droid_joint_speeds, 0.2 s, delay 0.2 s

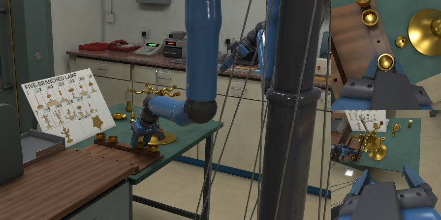R joints 45 -9 139 48 -110 -54, 384 -301 323, 58 40 -71, 56 -83 0, 94. L joints -17 -9 94 -2 -55 4, 467 106 49, 49 -11 -87, -24 -97 -1, 43. Torso joints 729. Base. Camera -761 1186 673, 68 -68 -28, -70 -71 2

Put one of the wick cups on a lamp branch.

[0.00, 0.00, 0.00, 0.00, 0.00, 0.00, 0.00, 0.01, -0.02, 0.03, 0.02, 0.04, -0.06, 0.68, 0.000, 0.000, 0.000, 0.00]
